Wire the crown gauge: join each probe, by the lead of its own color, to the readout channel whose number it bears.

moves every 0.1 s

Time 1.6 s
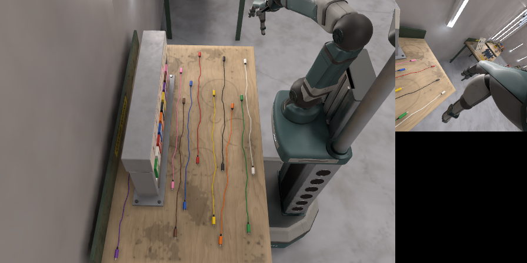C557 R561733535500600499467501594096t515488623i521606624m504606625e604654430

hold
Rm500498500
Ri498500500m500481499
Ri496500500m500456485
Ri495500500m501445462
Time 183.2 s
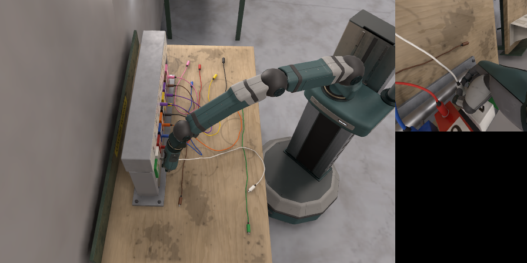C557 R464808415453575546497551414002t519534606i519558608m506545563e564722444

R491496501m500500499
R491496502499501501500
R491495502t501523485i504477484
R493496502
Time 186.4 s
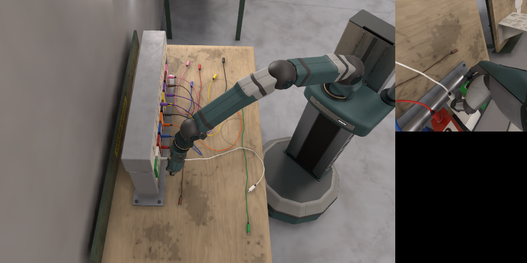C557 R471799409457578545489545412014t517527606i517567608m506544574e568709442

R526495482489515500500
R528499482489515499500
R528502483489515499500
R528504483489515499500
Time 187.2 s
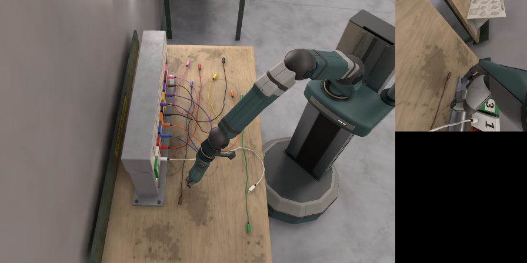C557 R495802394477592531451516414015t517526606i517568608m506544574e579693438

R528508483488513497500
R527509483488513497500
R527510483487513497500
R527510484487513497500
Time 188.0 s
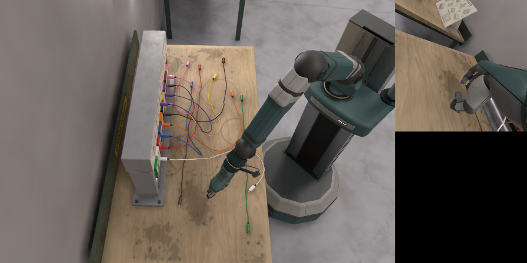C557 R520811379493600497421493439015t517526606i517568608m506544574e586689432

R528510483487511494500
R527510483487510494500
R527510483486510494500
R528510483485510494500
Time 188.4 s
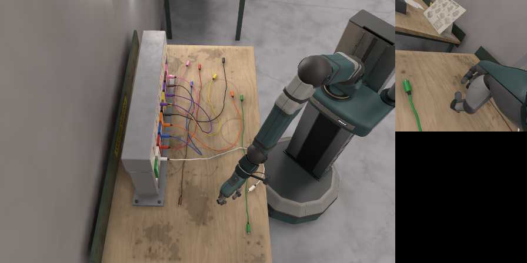C557 R531815371500598478412489454015t517526606i517568608m506544574e588690428

R528510483486510493500
R527510483486510492500
R527510482486509492500
R528510482486508492500
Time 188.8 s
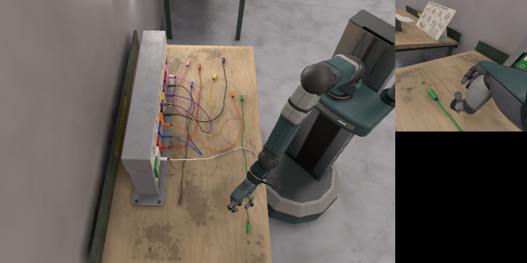C557 R543819363506591458405492469015t517526606i517568608m506544574e590694423

R527509482486508492500
R525509484487507492500
R521507487489506493500
R515505490492504495500
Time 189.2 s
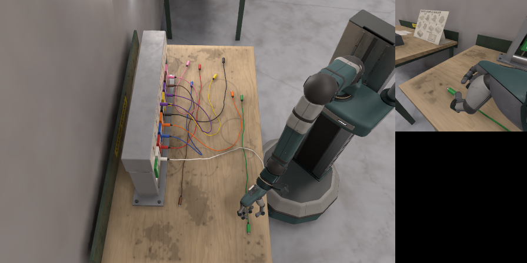C557 R553822357510581442402498480015t517526606i517568608m506544574e593698417

R511503493494503496500
R507502495
R505502497498501498500
hold
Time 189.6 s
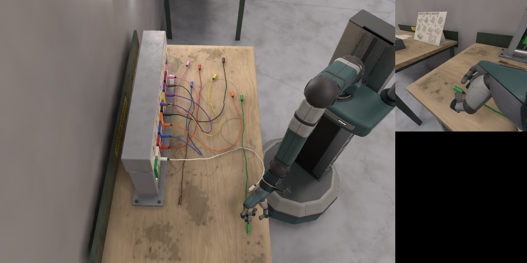C557 R555823354511578438402500482015t517526606i517568608m506544574e594699415

hold
hold
R492511495499501500500
R484522491
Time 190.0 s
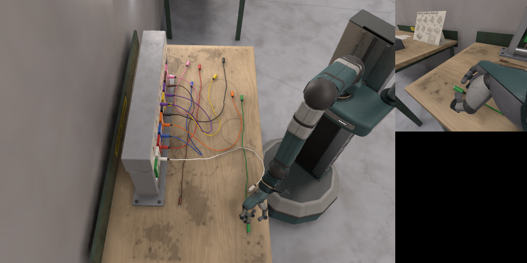C557 R554824354511577438402500483015t517526606i517568608m506544574e593701414

R484526492500501500500
R490522497t500505500i500495500
R496516500
R498511500i501495500
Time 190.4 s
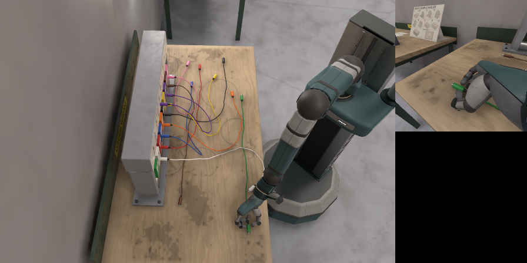C557 R550834351510577438401500484009t517530606i518564608m506544574e590711412

R499506500i501494500
R500503501t500501500i501494500
R500502501t500502500i500495500
Rt500503500i501494500
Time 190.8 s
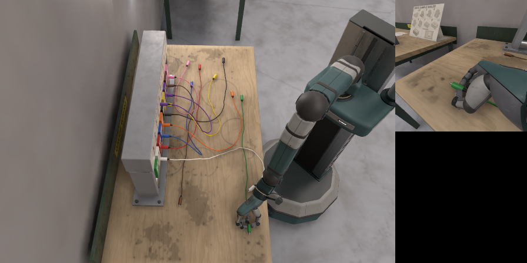C557 R550835351510577437401500484005t518532607i518559608m506544574e590713411

R500502500500500500500t500500499i500498499
Rt500502498i501497497m500500498
Rt500505497i501495496m500500497
Rm500500497
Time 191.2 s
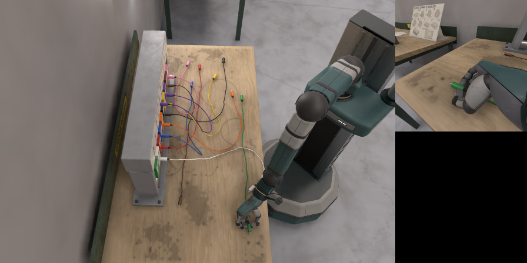C557 R550835351510577437401500484003t518533605i519558607m507544572e590713411

Rt500505498i501494497m500500497
Rm500500497
Rm500500497
Rt500505498i501492497m500500497
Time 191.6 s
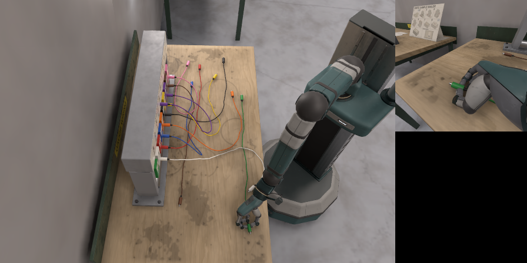C557 R550835351510577437401500484002t518534605i519558607m507544568e590713411

R500497500t500508497i501489495m500500497
R500493500t501509496m500500497
R500488500499501499500t501508496m500500497
R500485501499502498500t501505498i502493496m500500497
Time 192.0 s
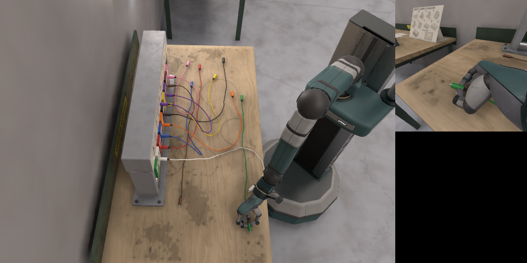C557 R550832352510577437401501485002t518534605i518557608m507544564e590710412

R497481504498504496500t500503499i501494497m500501498
R493479508497507493500
R488479513496511491500
R484479517495513490500
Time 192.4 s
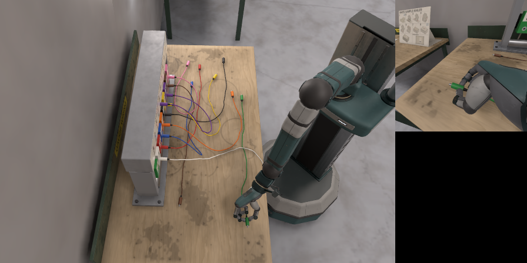C557 R546823355510573432401511497003t518534606i518558608m507545563e590703416

R482481519495514490500
R480483520495515490500
R479486521494515490500
R479487520494515490500
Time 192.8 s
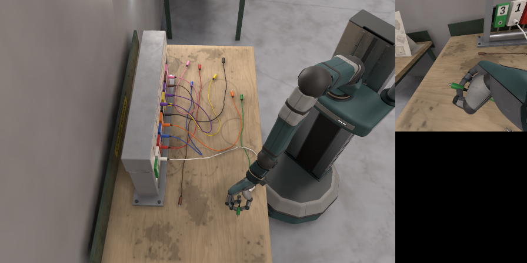C557 R538816363504565424405526517003t518534606i518558608m507545563e589696422

R478489521494515491500
R478490521495515491500
R477491521495515491500
R477491521494516491500
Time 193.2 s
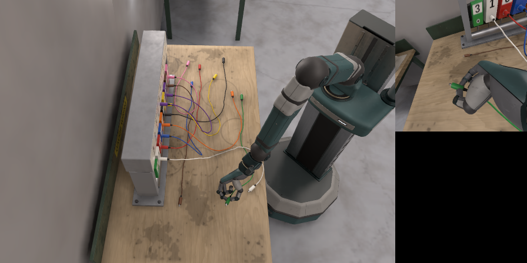C557 R528812372495559419415540534003t518534606i518558608m507545563e587692428

R477492521494516491500
R476493520494515492500
R475494520494515492500
R475495520494516492500t501504498i502493496
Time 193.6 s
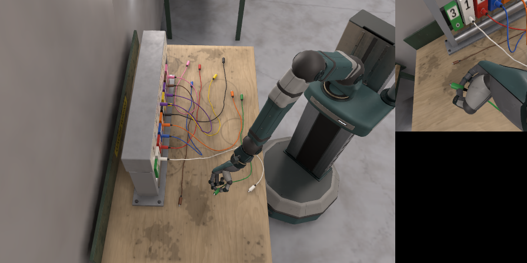C557 R518808380483553417431554548003t518534606i518558608m507545563e584690433

R475496520494516492500
R474496519494516492500t501505498i502492496
R473497519494516493500t501506497i501491495
R472498518494516493500t501507497i501490494
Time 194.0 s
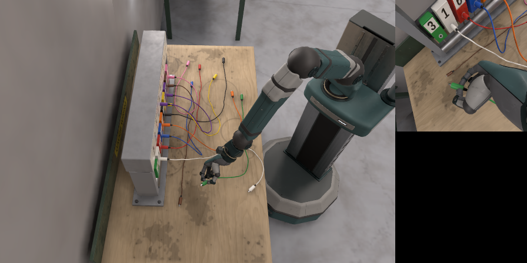C557 R508807386471548417447564556002t518534606i519557609m507545563e582690437

R472499517494516493500t501508496i501489493
R471499517493516493500t501509496i502488493
R470500516493516493500t501510495
R468501516494516493500
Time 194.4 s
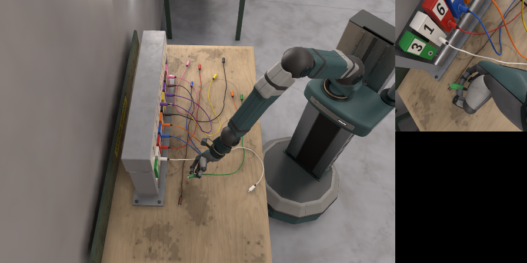C557 R494807394455544422471575559002t518534606i522557609m507545563e578694440

R466501513494516493500i500488492
R466501511494516494500
R469501507495513495500
R474500504496509496500
